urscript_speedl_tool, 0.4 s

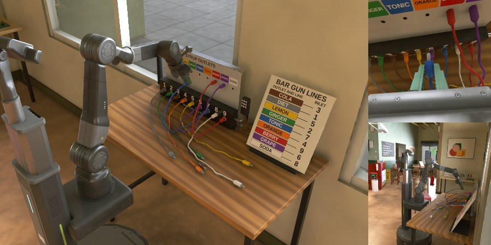R 13 835 1601, 37 87 32, 67 -1 -74, 16. Base. Camera 1061, 0 56 83, 100 0 0

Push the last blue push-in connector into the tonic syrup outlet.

speedl(in_tool([0.119, -0.102, 0.107, 0.06, 0.01, -0.10]), a=5)
rq_move(254)
set_base([0.000, 0.000, 0.000])
